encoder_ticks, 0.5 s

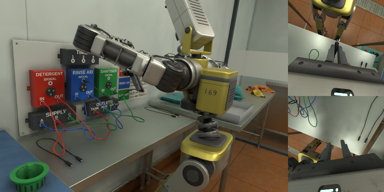R joints 146 96 -119 129 114 -95 17, 298 -306 278, 13 34 -93, 41 -87 -26, 30. L joints 113 32 -100 113 -41 90 81, 265 80 274, -49 -3 -87, -6 100 0, 11. Torso joints 378. Base. Camera -264 831 460, 54 -81 -24, -82 -57 8
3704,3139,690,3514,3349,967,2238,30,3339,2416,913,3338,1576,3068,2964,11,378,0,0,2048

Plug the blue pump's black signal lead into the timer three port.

3704,3138,690,3514,3350,968,2239,30,3412,2404,958,3320,1431,3226,2405,0,378,0,0,2048
